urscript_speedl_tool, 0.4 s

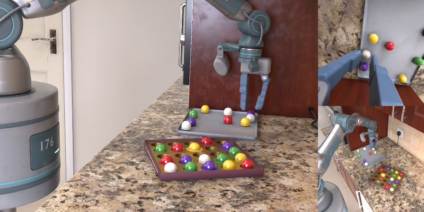R 273 307 1330, -1 100 0, -94 -1 34, 27. Camera 361, 1 23 97, 100 -2 0

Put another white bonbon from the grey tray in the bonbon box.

speedl(in_tool([-0.001, 0.000, 0.003, 0.00, 0.00, 0.00]), a=5)
rq_move(179)
